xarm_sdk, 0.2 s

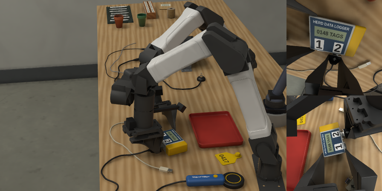R 359 125 31, -24 55 -80, 91 42 1, 64. L 383 203 17, 7 2 -100, -46 89 -1, 30. Camera 301 1363 813, 9 -88 -47, -100 -8 -3
right.set_servo_cartesian([359.1, 125.2, 31.5, 179.3, -36.7, 115.3])
right.set_gripper_position(727)
left.set_servo_cartesian([382.8, 203.4, 17.3, -179.4, 3.9, -152.8])
left.set_gripper_position(338)

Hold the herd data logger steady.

right.set_servo_cartesian([358.7, 125.2, 31.7, 177.9, -36.7, 117.2])
right.set_gripper_position(673)
left.set_servo_cartesian([378.8, 202.5, 17.8, -179.5, 2.9, -152.5])
left.set_gripper_position(282)
